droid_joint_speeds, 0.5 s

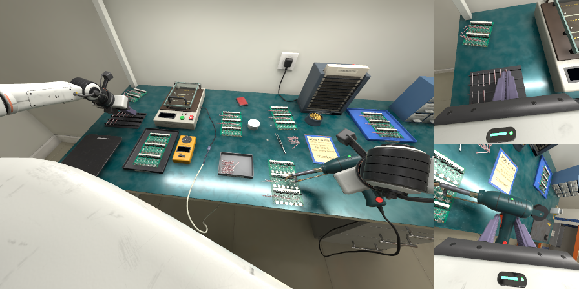R joints 107 36 -122 120 -126 83 -126, 514 -229 120, 56 -33 -76, 42 -68 60, 43. L joints 73 85 -97 73 -94 32 15, 499 682 33, 54 21 -82, 37 -93 0, 1. Torso joints 305. Base. Head 27 50. Camera 139 35 519, 57 29 -76, 45 -89 0

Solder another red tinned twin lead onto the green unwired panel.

[0.00, 0.00, 0.00, 0.00, 0.00, 0.00, 0.00, 0.70, 0.03, 0.05, 0.03, 0.06, -0.03, 0.06, 0.01, 0.98, 0.000, 0.000, 0.000, 0.000, 0.00, 0.00]
